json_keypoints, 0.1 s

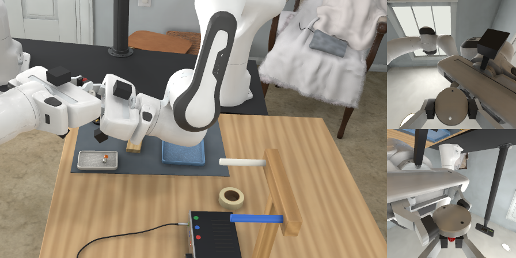R 477 -8 233, -79 62 -3, -62 -79 -1, 10. L 472 2 201, 11 -92 37, 99 13 1, 44. Camera 1365 171 784, -81 7 -59, 0 99 11
{"right": {"points": [571.7, -82.6, 235.8, 486.6, 3.3, 232.8, 468.3, -20.1, 232.6]}, "left": {"points": [458.4, 112.6, 156.4, 503.8, 6.2, 201.7, 440.5, -1.9, 201.1]}}

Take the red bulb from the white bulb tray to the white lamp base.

{"right": {"points": [551.1, -102.5, 235.8, 486.3, -0.7, 232.0, 465.4, -17.5, 231.7]}, "left": {"points": [458.1, 112.2, 157.2, 498.8, 5.4, 202.6, 445.4, -1.5, 202.2]}}
